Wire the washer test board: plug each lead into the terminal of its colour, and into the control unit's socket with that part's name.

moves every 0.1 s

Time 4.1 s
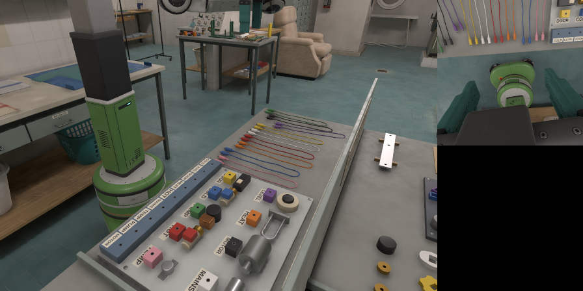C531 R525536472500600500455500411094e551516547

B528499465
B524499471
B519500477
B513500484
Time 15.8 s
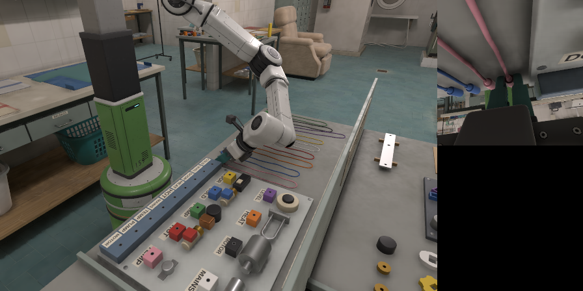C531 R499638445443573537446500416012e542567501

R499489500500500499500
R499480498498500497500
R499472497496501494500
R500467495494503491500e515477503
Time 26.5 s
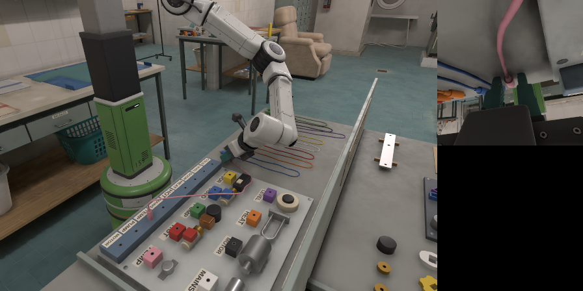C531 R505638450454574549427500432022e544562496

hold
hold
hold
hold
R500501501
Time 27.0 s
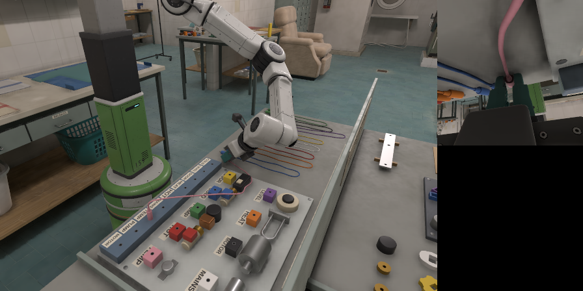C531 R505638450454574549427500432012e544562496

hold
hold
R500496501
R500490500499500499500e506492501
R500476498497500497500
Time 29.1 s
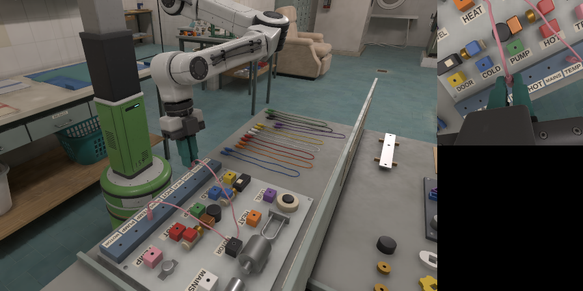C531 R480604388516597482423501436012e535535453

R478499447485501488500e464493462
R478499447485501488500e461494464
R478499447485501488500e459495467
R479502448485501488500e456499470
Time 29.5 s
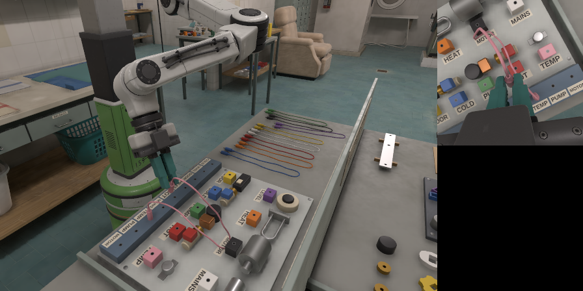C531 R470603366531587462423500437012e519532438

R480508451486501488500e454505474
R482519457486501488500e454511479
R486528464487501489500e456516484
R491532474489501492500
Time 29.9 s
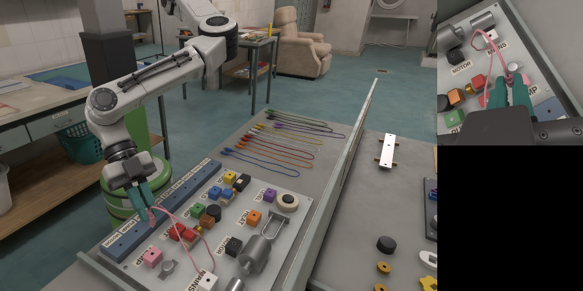C531 R463612349543572446422500437012e499535428

R495531484492501494500
R499523493
R500515498499500498500
hold
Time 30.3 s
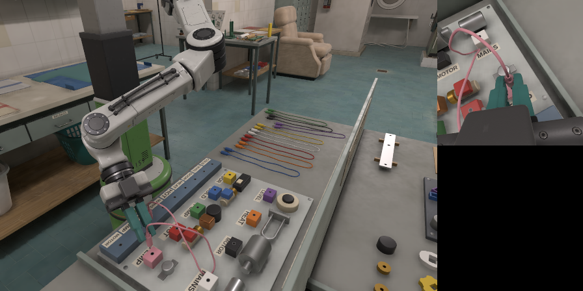C531 R462620345546567442422500438012e491542428

hold
R501500500
hold
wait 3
R501500501
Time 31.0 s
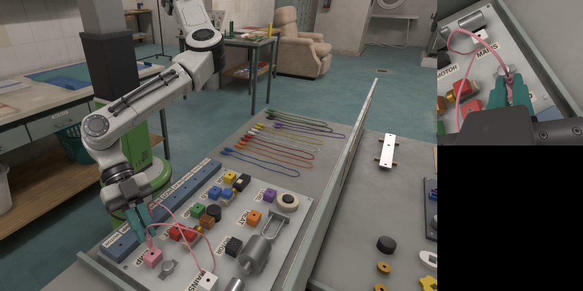C531 R462620345546567442422501438012e491542428

hold
hold
hold
R500505500
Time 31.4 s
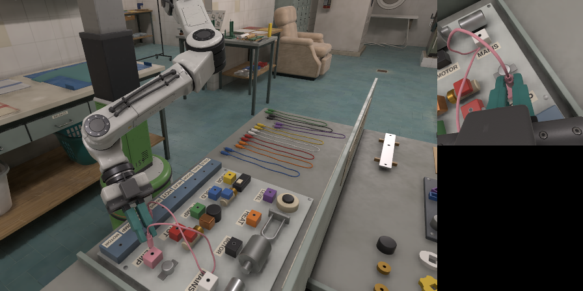C531 R462620346546567442422501438012e491543428

R500511500499500501500
R500513500
R500510500
R500509500e495502500
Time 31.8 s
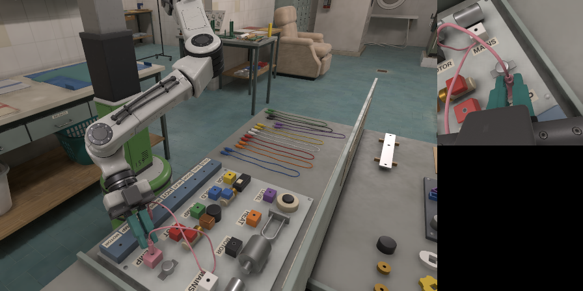C531 R462625345546567442422499438012e490545428

R500508501
R500508501
R500510502
R500511502
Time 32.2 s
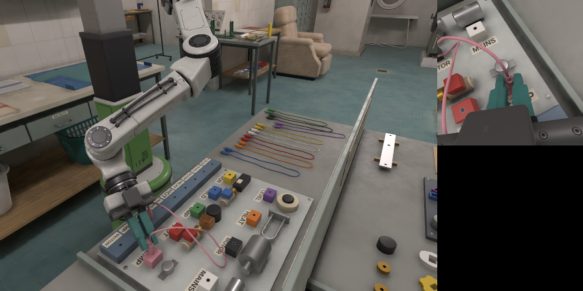C531 R462627346546566441422499438012e489546428

R500511502
R500509502
hold
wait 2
R500503502
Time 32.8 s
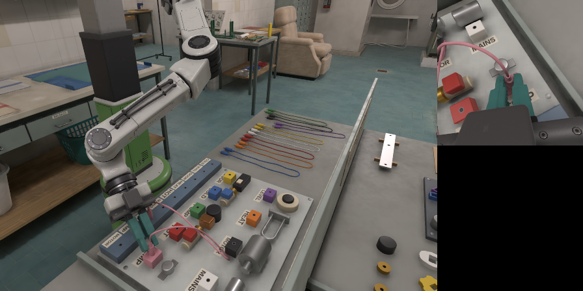C531 R462627346546566441422499438012e488547429

R500499503
R500498502
R500498502
hold
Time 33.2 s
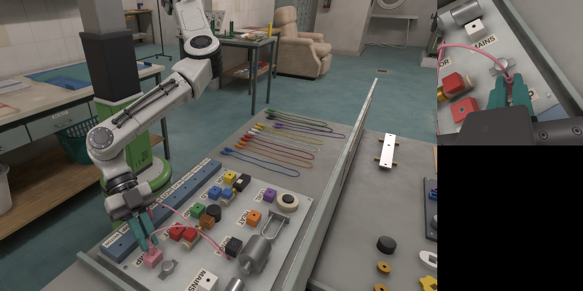C531 R462627346545567442421499438012e489546429

hold
R500499500500500500500
hold
hold
hold
R500499501500500500510
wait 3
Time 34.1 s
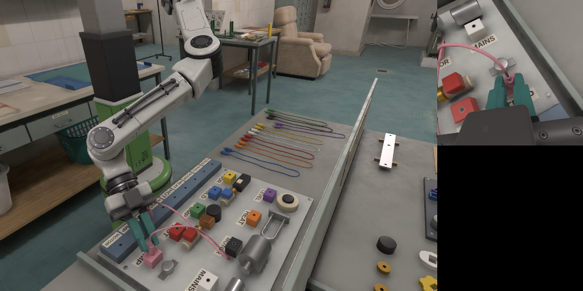C531 R462627346545568442421499438019e490546429

R500500500
hold
hold
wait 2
R498495504
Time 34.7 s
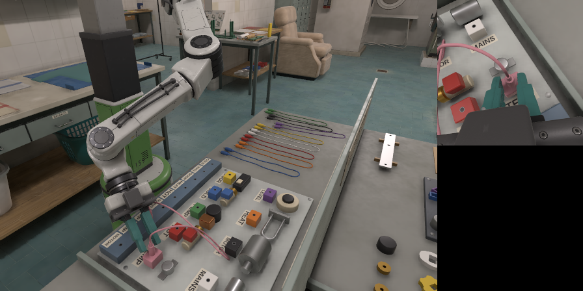C531 R462627346545568442421499438022e490546429

R497489507501500500500
R495478511502499501500
R496469515504498503500
R499462520508498506500e525477501
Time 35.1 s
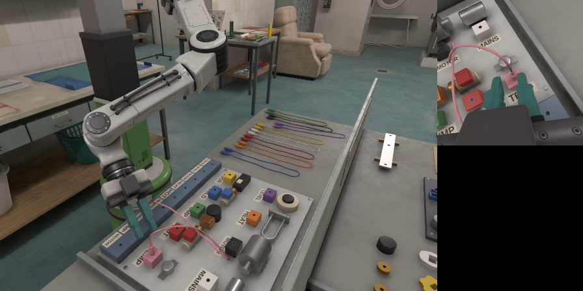C531 R460619350544570444422499437022e494542429

R506460524511497508500e531474504
R513464531512496510500e538479510
R519474538513496511500e542488517
R524485544514496512500e545496524
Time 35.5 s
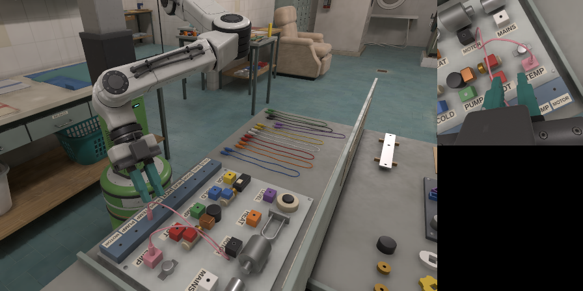C531 R465605363536583458425499434022e510534433

R526494548513496512500e545501529
R528500550513495512500e543506533
R528502551513495512500e541506536
R527502551513496512500
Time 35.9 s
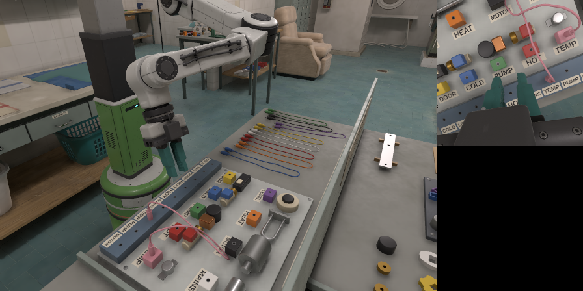C531 R476603383523594476429499429022e528535446

R527502551512496513500
R527501550512496513500e534511547
R526501550512496513500e531509548
R526501550512496513500e527509550
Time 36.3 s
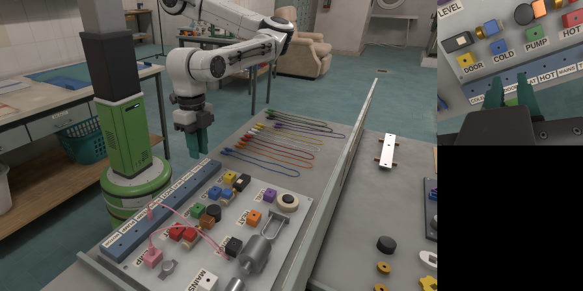C531 R487604403506600493433499425022e542539465

R526501551512496513500e524511553
R526500550512496513500e520510554
R526501550512496514500e516510555
R526502549511496514500e512510555
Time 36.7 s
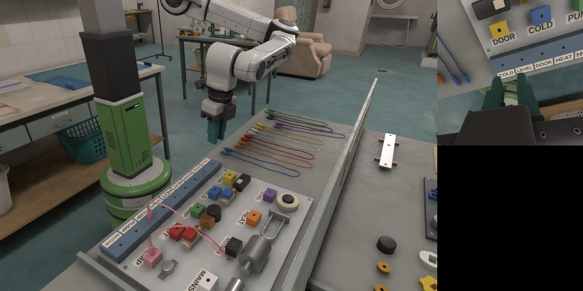C531 R498604424487599509438499422022e551543488

R525506548511496514500e508511554
R523513545511496513500e503513549
R521521541510496513500e498516543
R517531535510496514500e493520533
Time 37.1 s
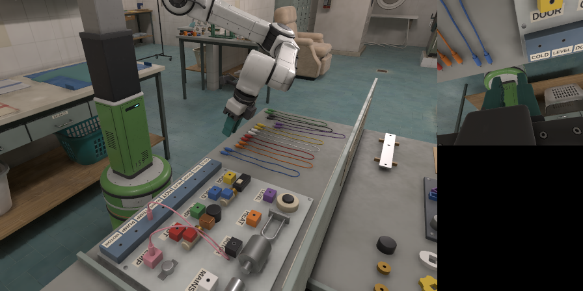C531 R508609443467592522443499418022e552549508

R514537529509496513500
R510537521508497510500
R507532515505498507500
R504522509503499504500
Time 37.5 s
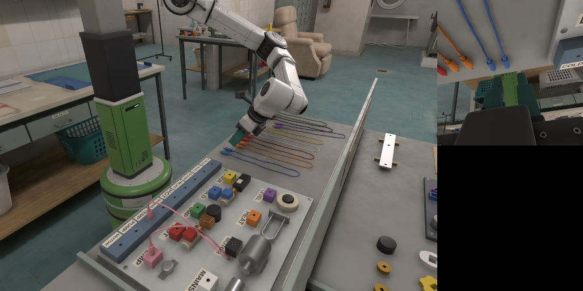C531 R513624453452583530447500415022e548558516

R502512505
R501505501
hold
hold
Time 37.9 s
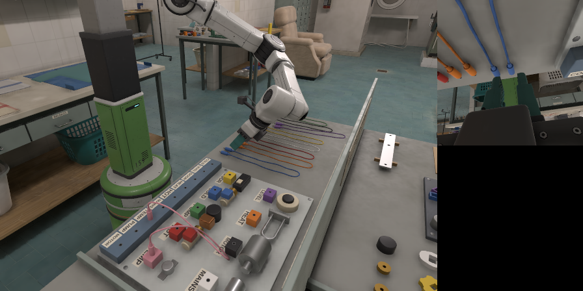C531 R513627454451582530447500415022e547559516

hold
hold
R498501502501500502500
R495503503502500504500
R490506506505500507500
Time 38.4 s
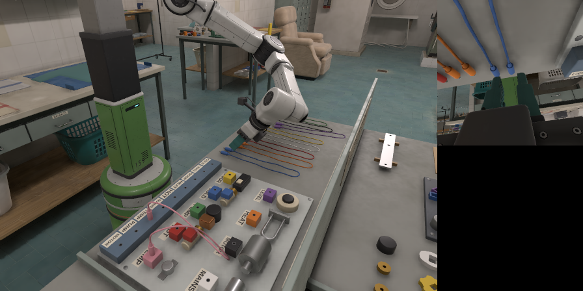C531 R512628455448579532447500415022e547560516

R487508507506500510500
R486511508507500511500
R487512508507500511500
R488514507505500508500e493511494
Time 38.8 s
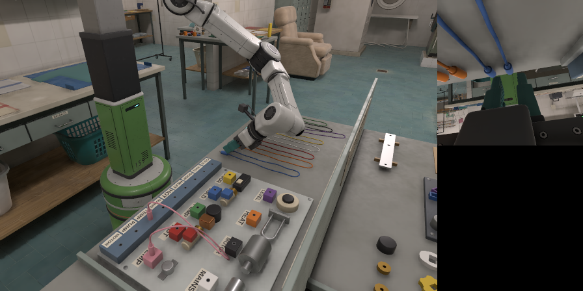C531 R506633458437567539447500415022e543566513

R491515505503500505500
R495512503
R497508502
R499503501500500500500
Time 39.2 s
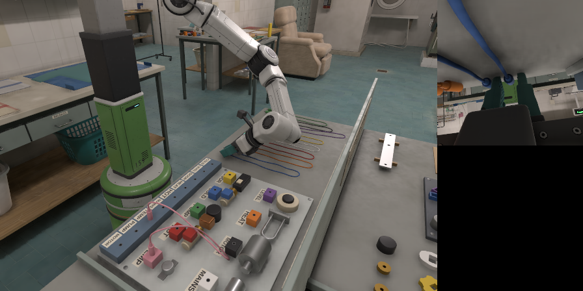C531 R504637459435564540447500415022e541569512

hold
R500500500
R500500500500500500478
hold
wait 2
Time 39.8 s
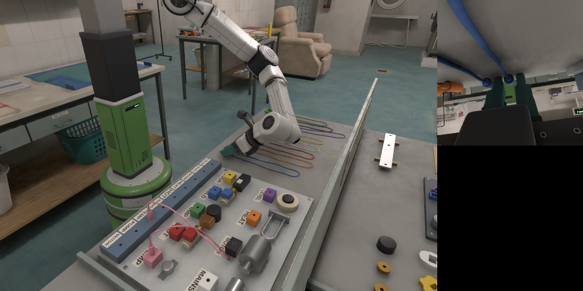C531 R504637459435564541447500415014e541569512

hold
hold
hold
hold
R499495500
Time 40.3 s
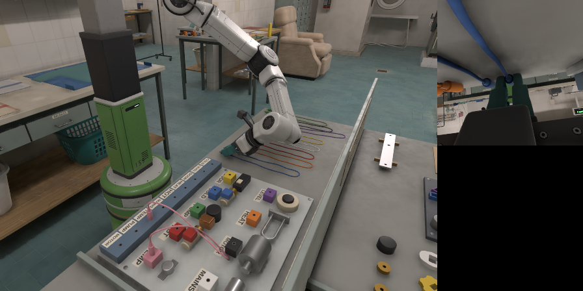C531 R504637459435564541447500415012e541569512

R499490499499500499500
R499482498498500496500
R499477497496500493500
R499475496493500489500
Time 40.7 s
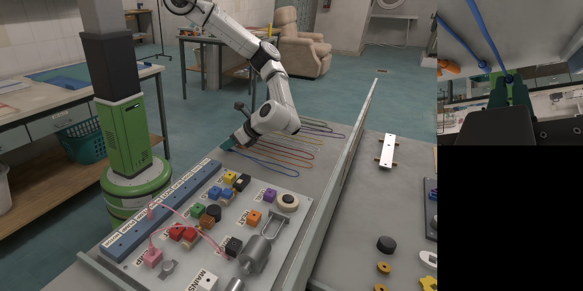C531 R504630458440570538447500415011e543566515

R499476494491499486500e512481513
R499477494490500485500e512479511
R500478494490500484500e511480509
R500478493490500483500e510481506
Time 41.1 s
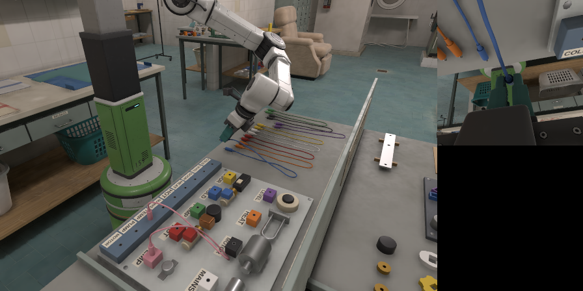C531 R504620456458587526447500415011e548558519

R500478492490500483500e510481503
R499478492490500484500e509481500
R498478491489500484500
R496479489489500483500
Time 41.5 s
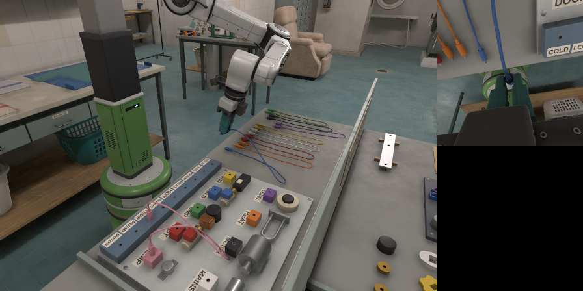C531 R503611452480597512447500415011e552550519

R495480487490500483500
R493483485490500483500
R491486483490500484500
R489491481489500483500
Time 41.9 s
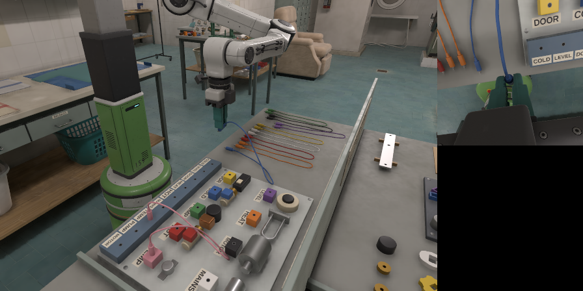C531 R500605446504600497447500415011e554545510

R489496480489500483500
R489501480489500483500e494500456
R489506481490499483500e490504454
R490511484490499483500e487503453
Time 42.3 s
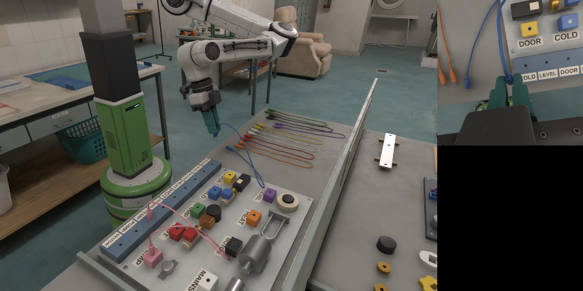C531 R496606437529594482448500415011e551546492

R492514486490500483500e485497451
R495517488490500483500e483500455
R496520489490500484500e480509463
R496521493492500488500
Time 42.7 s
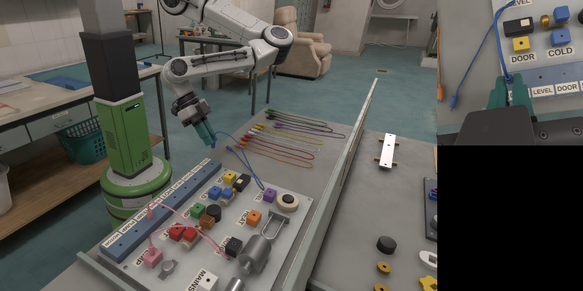C531 R493614432549581469448499415011e544547474

R497520495495500491500
R498516496497500495500
R498511497
hold
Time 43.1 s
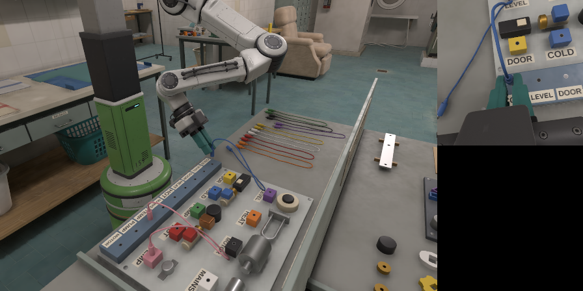C531 R493620431554577466448500415011e539552469

R499502500
hold
hold
hold
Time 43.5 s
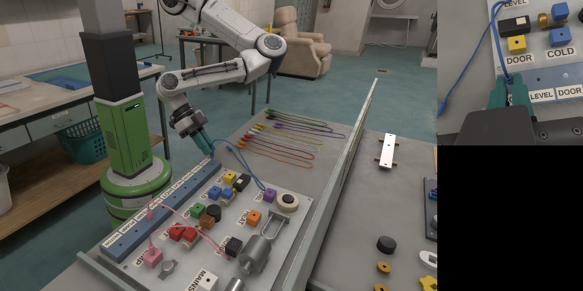C531 R493620431554577466448500415011e539553469

R500506501
R501512501
R501514501501500499500e497504498
R500511500
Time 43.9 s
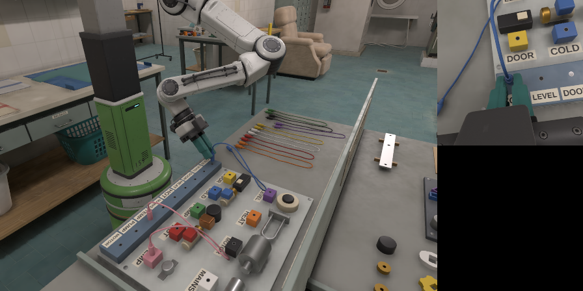C531 R493625431555577467448501415011e538554470

R499509500
R499508501
R499508501
R499509502
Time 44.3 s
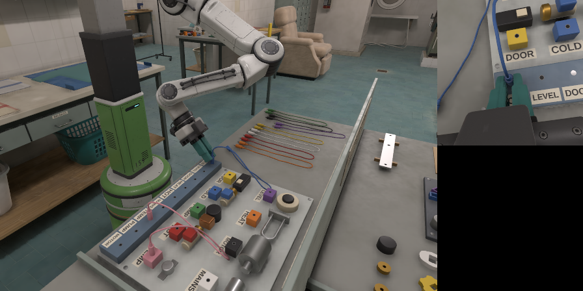C531 R493627431556576466448500415011e537555469

R499510502
R499509502
hold
hold
R500503501
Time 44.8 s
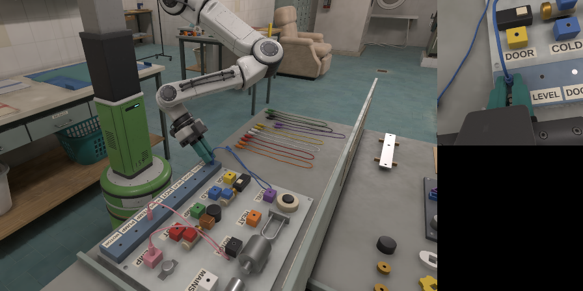C531 R493628431556575466448500415011e537556469

R500498502
R500497502
R500497501501500501500
hold
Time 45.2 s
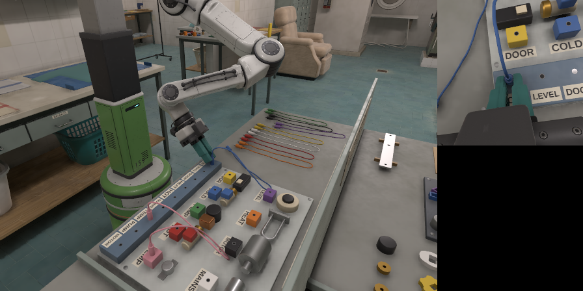C531 R493628431554577467447500415011e538556470

hold
R500500500500500500500
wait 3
R500500500500500500511
hold
hold
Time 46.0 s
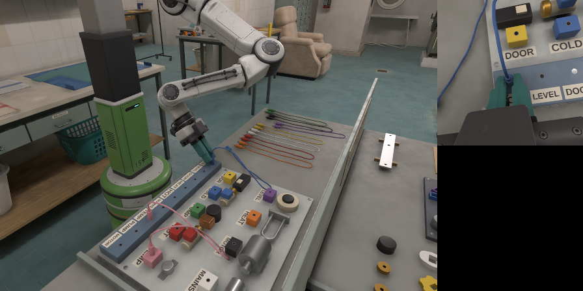C531 R493628431554577467447500415012e538556470

hold
hold
hold
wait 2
R498494502
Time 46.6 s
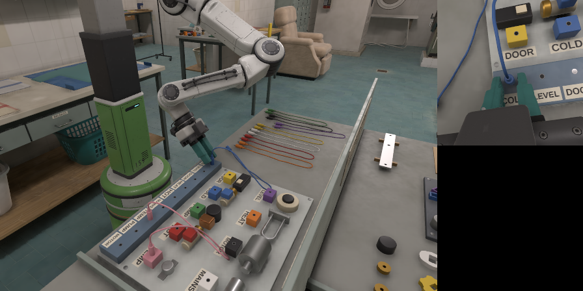C531 R493628431554577467447500415022e538556470

R496487505
R493480507502501502500
R493476507504502505500e508489502
R495474507506504509500e515482509
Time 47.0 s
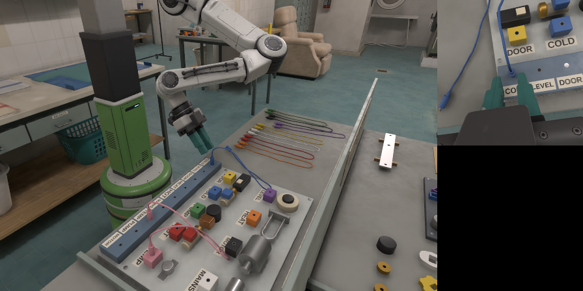C531 R490619434549581469446501416022e539553471

R497474507508506512500e520478517
R500475507510507514500e522475524
R503477507511507514500e524474528
R507480508511507514500e523475533
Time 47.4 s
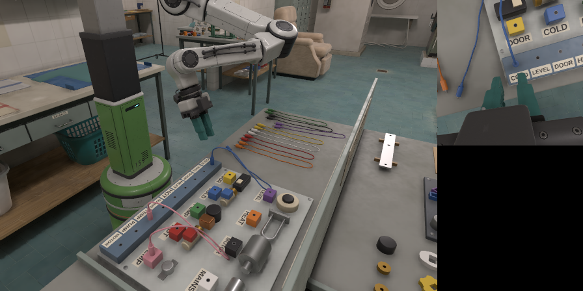C531 R490609437530593477437501422022e548543480

R511483510511508514500e520476537
R514487513512508514500e518477540
R517491515513507514500
R518497515513507513500
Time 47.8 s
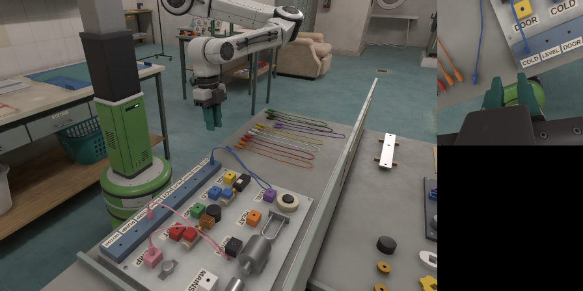C531 R497604443509599492429500429022e556534495

R519502515513507513500
R518508516513507512500
R517512516514507512500
R515515514514508511500
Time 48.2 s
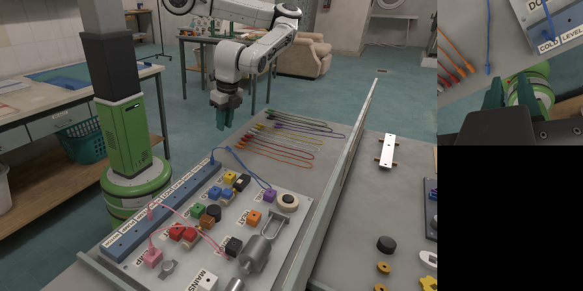C531 R504608449491599512422500437022e557533507

R514518513514508511500
R512520512515507511500
R510521511515507510500
R508521510515508510500e496511484
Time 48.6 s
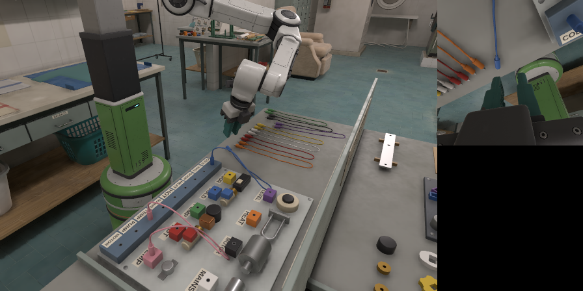C531 R509616454479592534416500446022e556538506

R508522510515507509500
R509522509513506507500
R508520508509505505500
R505515505505503503500
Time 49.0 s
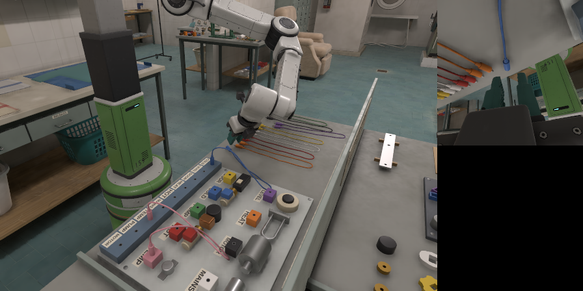C531 R512625457473582550412500453022e554543500

R504510503
hold
hold
hold
R500500500
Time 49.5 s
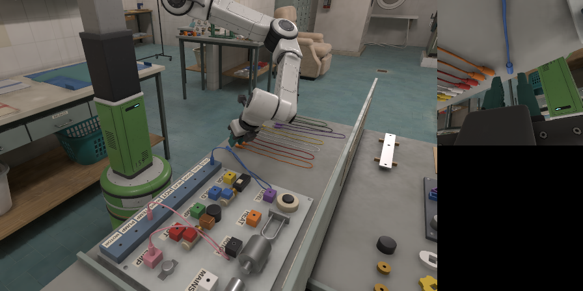C531 R513627458473582551412500453022e553545499

R500500500501500500500
R499501502502501501500
R497503505504501502500
R495507510507502504500
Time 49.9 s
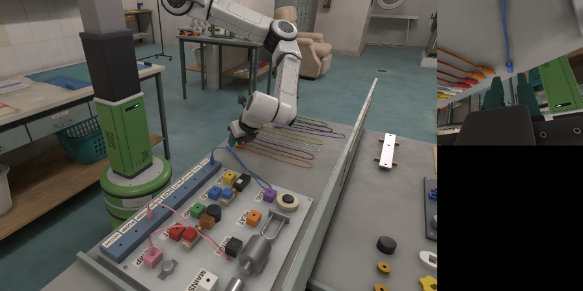C531 R512628459472579554411500454022e553546498

R493510513510503505500
R492512515512504505500
R492513514512504505500
R494515512509503504500
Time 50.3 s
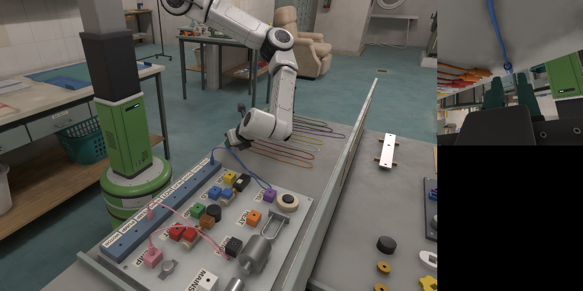C531 R509633465470567568409500459022e549551494

R496515509505501503500
R497512506502500501500e496506496
R499508503501500500500
R500504501
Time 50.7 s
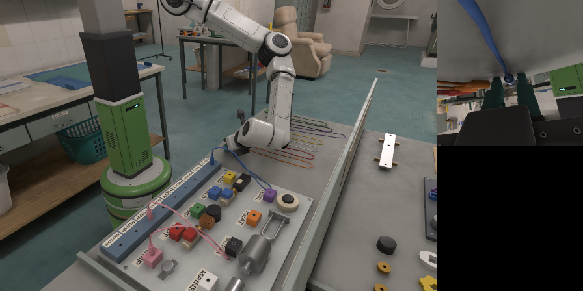C531 R509637467469564570409500459022e547555492

hold
hold
R499501500500500500478
hold
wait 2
